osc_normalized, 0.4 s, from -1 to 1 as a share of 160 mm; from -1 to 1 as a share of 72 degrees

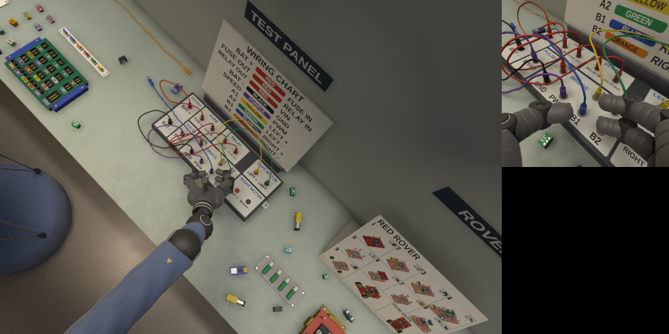R 840 -483 96, 52 59 -62, 78 -62 7, 28, tips 0 -26 159, 15 25 160, -15 24 160. Base. Camera 619 -747 1277, 28 17 -94, 83 -53 15

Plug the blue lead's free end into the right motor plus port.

[-0.028, 0.351, 0.252, -0.282, -0.168, 0.290, 0.63, 0.000, 0.000, 0.000, 0.000, 0.000, 0.000, 0.000, 0.000, 0.000, 0.000, 0.000, 0.001]
